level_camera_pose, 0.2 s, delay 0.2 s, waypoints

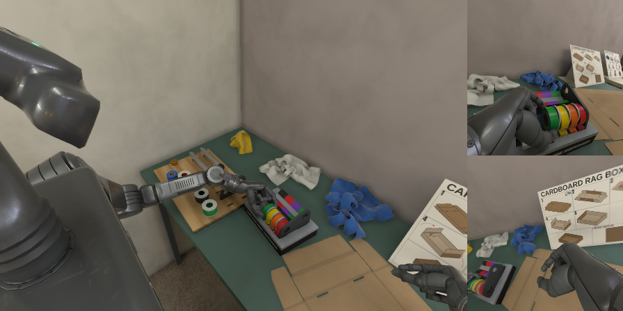R 356 532 274, -52 62 59, 84 26 47, 3, tips 15 33 124, 16 60 125, 6 44 74, -10 40 66, -21 39 60. L 105 665 571, 49 63 -60, -85 21 -48, 29, tips 16 -16 124, 14 -74 125, 6 -45 63, -10 -43 56, -22 -42 51. Base. Camera 741, -2 60 80, 100 3 0
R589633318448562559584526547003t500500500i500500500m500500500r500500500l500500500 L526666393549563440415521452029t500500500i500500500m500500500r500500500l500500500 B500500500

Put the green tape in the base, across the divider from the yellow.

R589633318448562559584525547004t501500499m500499500r500500499 L526666393550563441415523452030t499501500i500499500m500501501l501500500 B499501500
